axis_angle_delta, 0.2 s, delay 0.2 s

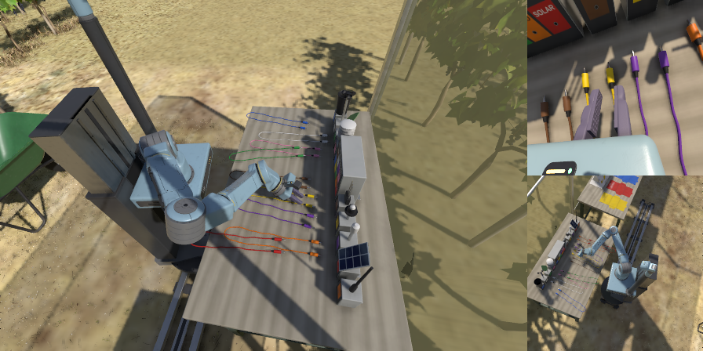R 585 -146 41, 74 -22 -64, -28 -96 0, 19. Camera 492 -643 812, -4 63 -77, 100 0 -6

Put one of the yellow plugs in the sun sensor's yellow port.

position: 2.1 -0.6 -1.2; rotation: 0.02 -0.12 0.99 0.5
